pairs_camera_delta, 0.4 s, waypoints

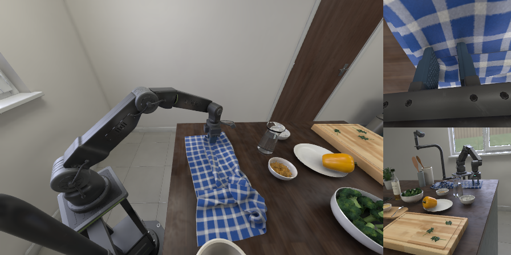R 114 62 719, 0 80 60, 14 59 -80, 28. Camera 492, 0 -81 -59

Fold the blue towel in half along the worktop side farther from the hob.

position x=+0 y=+2 z=+0 rotation rx=-0.7 ry=-0.2 rz=+0.2 grip=-10
